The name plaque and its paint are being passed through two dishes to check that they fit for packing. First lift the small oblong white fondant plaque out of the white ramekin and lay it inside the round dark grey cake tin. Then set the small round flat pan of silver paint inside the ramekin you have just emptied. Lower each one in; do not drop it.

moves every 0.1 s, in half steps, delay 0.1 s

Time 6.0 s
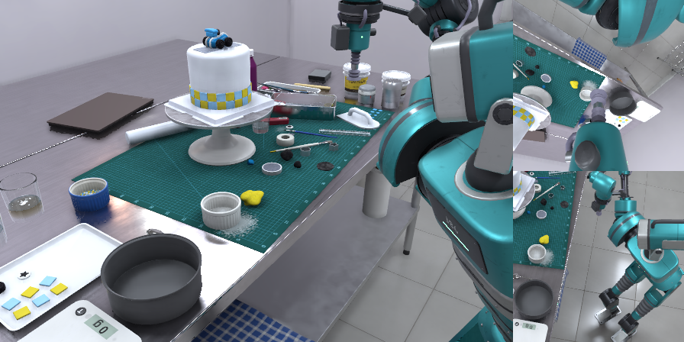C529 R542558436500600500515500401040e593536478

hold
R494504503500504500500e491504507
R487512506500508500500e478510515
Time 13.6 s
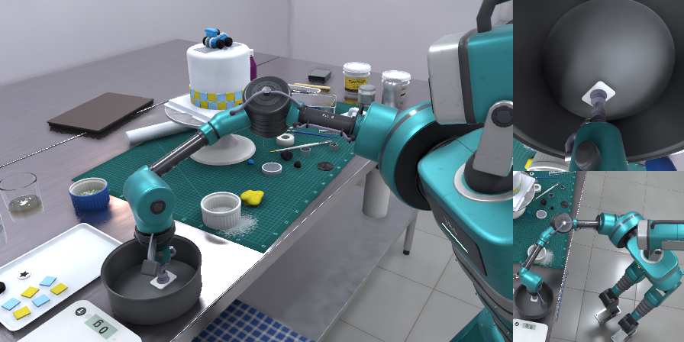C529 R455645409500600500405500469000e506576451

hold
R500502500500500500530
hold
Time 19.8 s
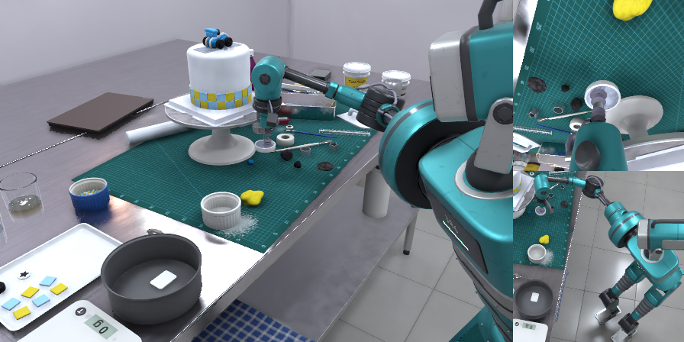C529 R505621504500600501405500469000e572596500

R450498407
R450500407
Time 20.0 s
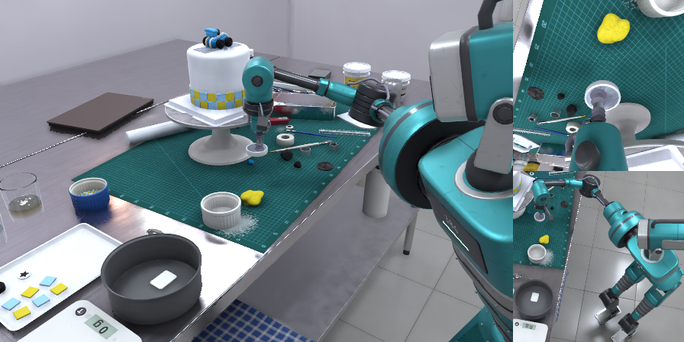C529 R500620494500600501405501469000e567592499

R450502407
R448504408
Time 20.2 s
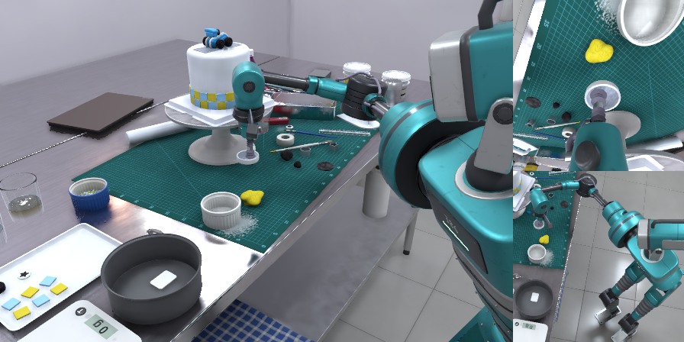C529 R494620484501600501405501469000e561588499

R448506410
R455514417
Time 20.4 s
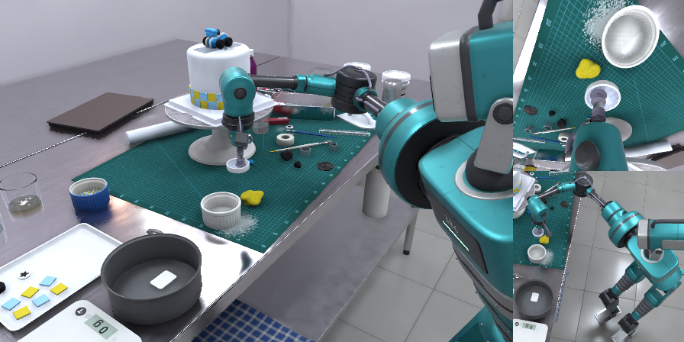C529 R489620474501600501405501469000e554582497

R463524432e447480476
R476528457e466496484
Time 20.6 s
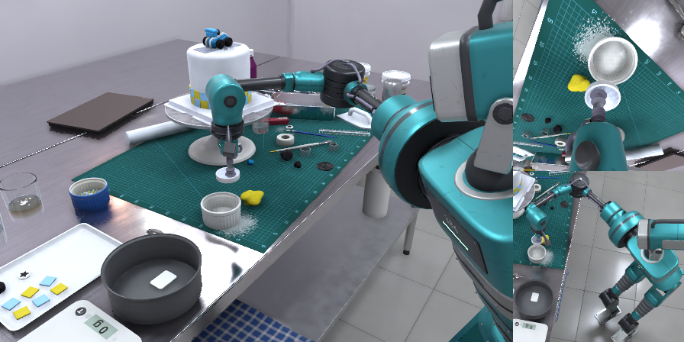C529 R484621465501600501405501469000e547578494

R488526481
R495516495
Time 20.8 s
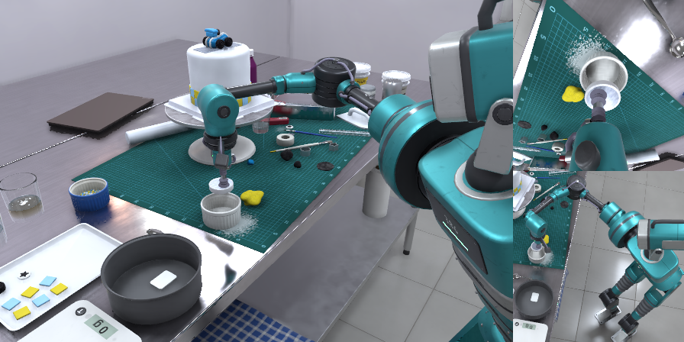C529 R481624459501600501405501469000e543577492

R498508498
R500504500
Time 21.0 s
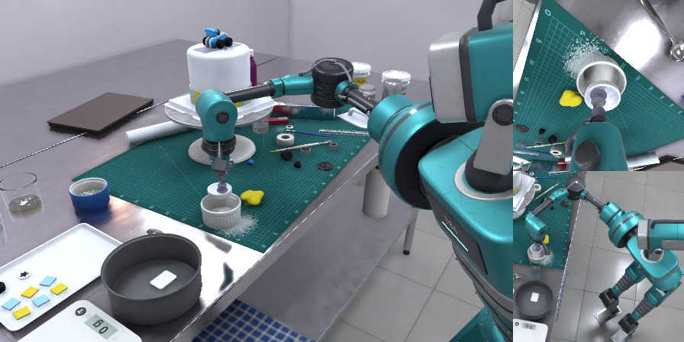C529 R480626459500600500405500469000e542577492

hold
hold
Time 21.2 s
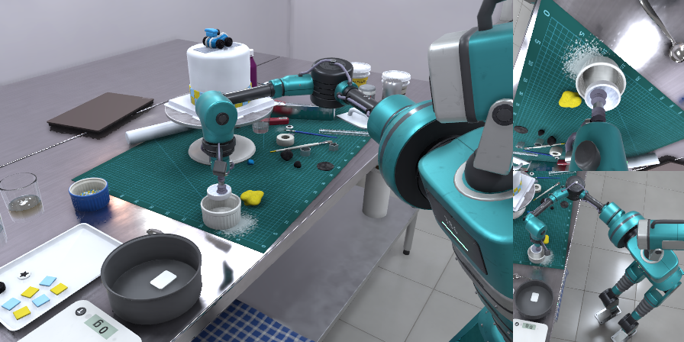C529 R480627458500600500405500469000e542577492

hold
R502514500
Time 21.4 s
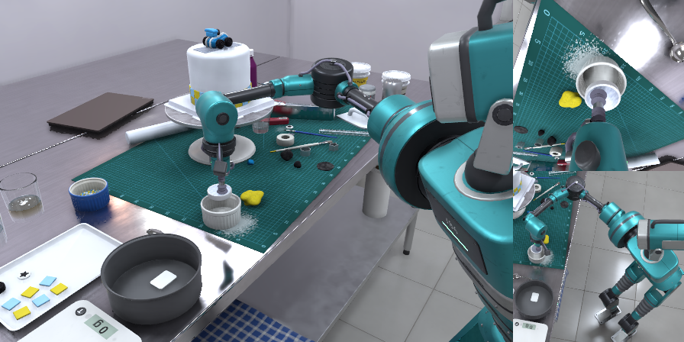C529 R480627458500600500405500469000e542577492

R504530498
R502546498
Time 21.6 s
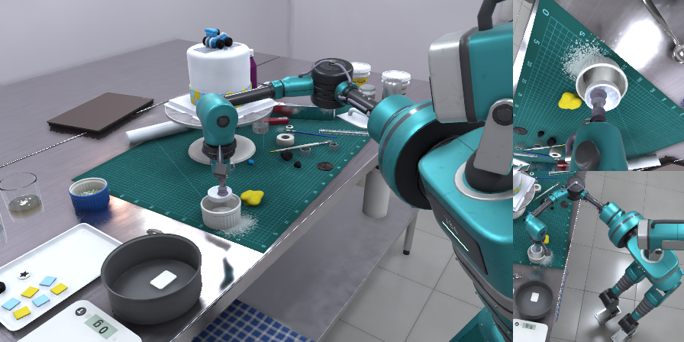C529 R481629458500600500405500469000e542577492

R502556500
R500546500
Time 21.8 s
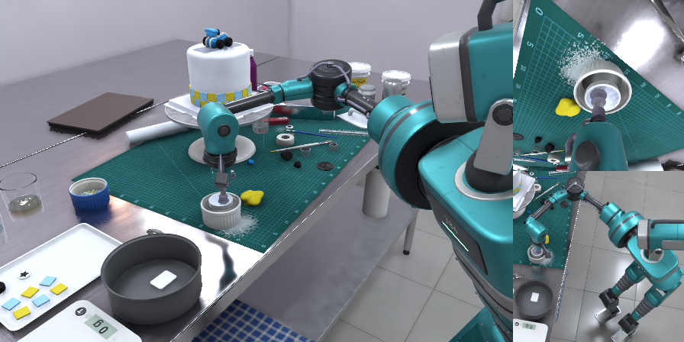C529 R481635458500600500405501469000e541578492

R500530500
R500520500
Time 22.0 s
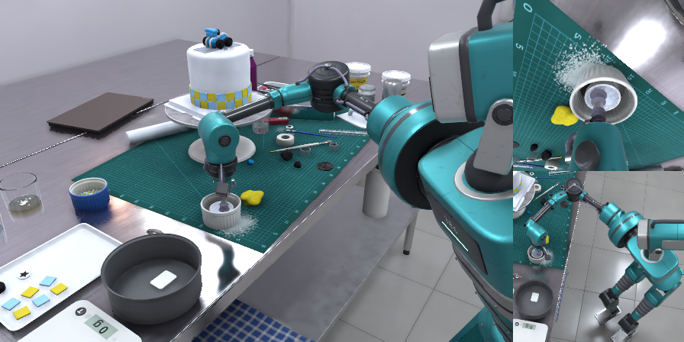C529 R481639458500600500405500469000e541579491

R500514500
hold
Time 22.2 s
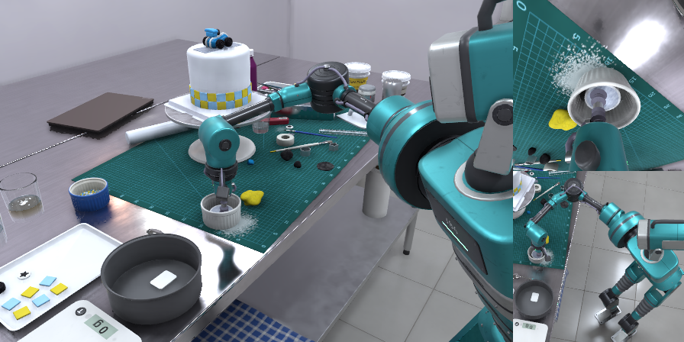C529 R481641458500600500405500469000e541580491

R500502500
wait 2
R500502500500500500530
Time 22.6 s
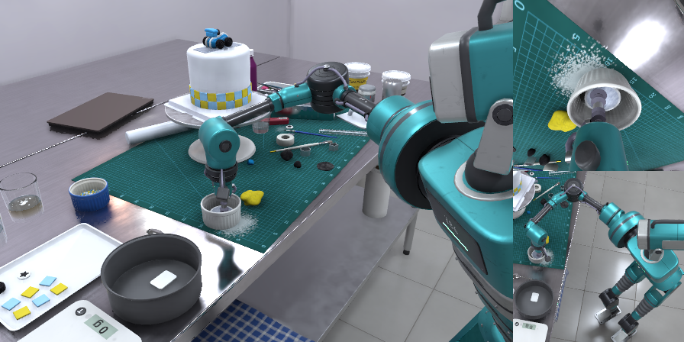C529 R481641458500600500405500469000e540580491

hold
hold
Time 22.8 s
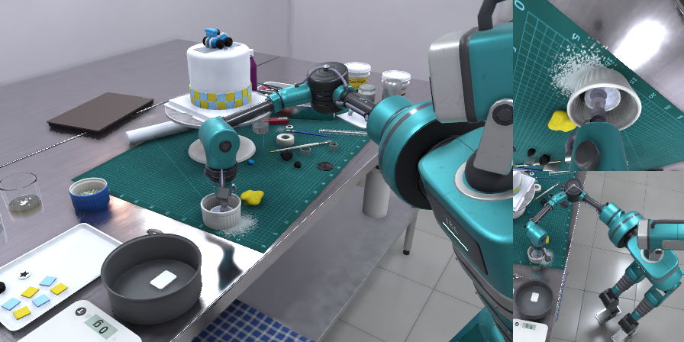C529 R481641458500600500405500469000e540580491

hold
hold
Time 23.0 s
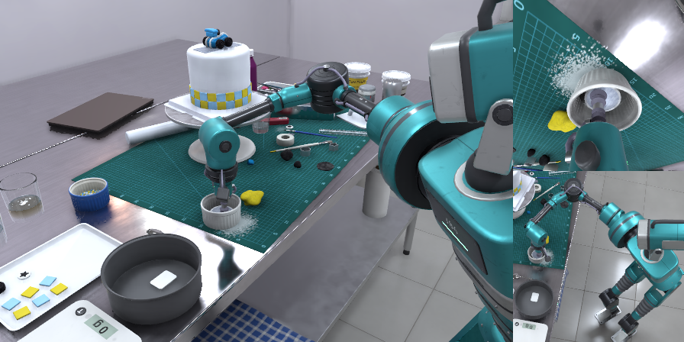C529 R481642458500600500405500469040e540580491

hold
R500494500
R500480500
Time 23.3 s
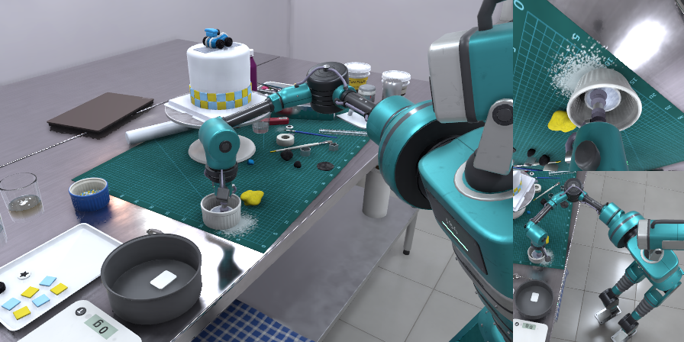C529 R481641458500600500405500469040e540580491

R500460500
R500440500
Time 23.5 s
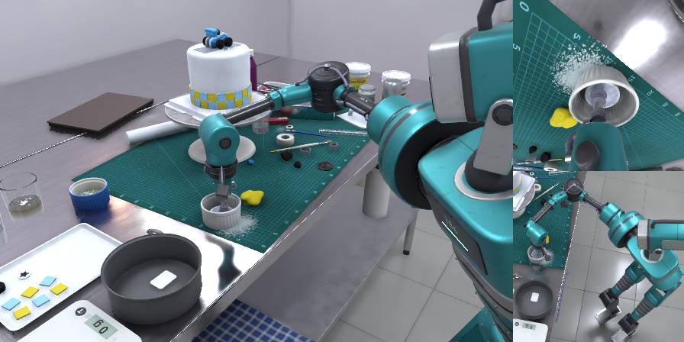C529 R481638458500600500405500469040e541579491

R504422498
R513412492
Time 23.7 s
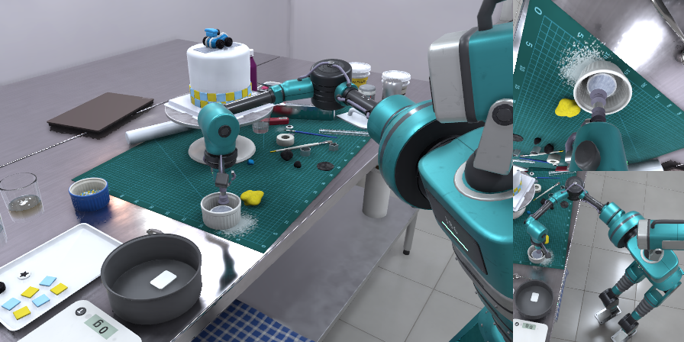C529 R481631458500600500405500469040e542578492

R524416485e513494506
R535428475e513494504
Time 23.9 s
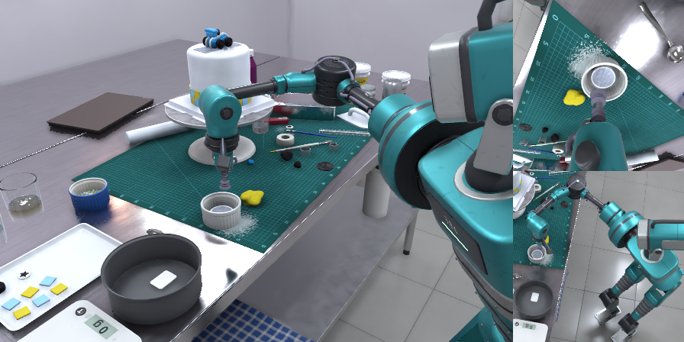C529 R483621457499600500405499469040e543576492

R537448475e511496505
R528466480e506494501
